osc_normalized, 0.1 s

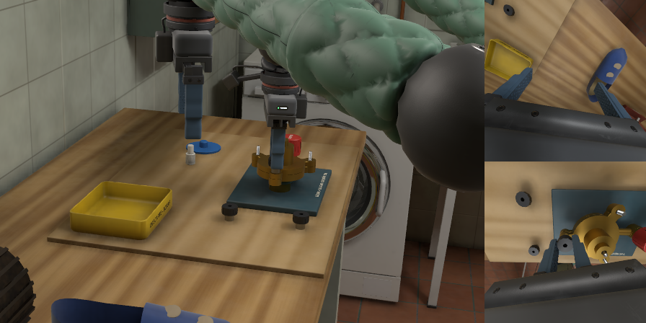R 591 -307 97, 0 0 -100, -12 -99 0, 25. L 765 -57 247, 0 0 -100, 0 100 0, 110. Camera 854 987 553, -15 -93 -33, -99 14 4

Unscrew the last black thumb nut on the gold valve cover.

[0.005, -0.004, 0.001, -0.001, 0.001, 0.087, 0.37, -0.001, -0.002, 0.000, 0.000, 0.000, 0.000, -1.00]
